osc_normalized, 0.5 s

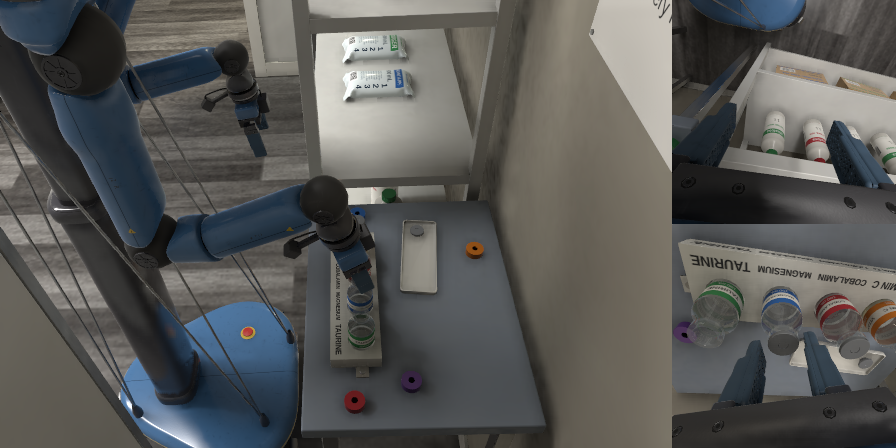R 429 -236 125, 25 7 -97, -28 96 0, 41. L 222 229 93, 15 0 -99, 0 100 0, 94. Base. Camera 390 -888 962, 0 68 -73, 100 -5 -4

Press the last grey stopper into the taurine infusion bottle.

[0.102, 0.146, 0.145, -0.001, -0.003, -0.021, 0.13, 0.000, 0.000, 0.000, 0.000, 0.000, 0.000, -1.00, 0.000, 0.000, 0.000]
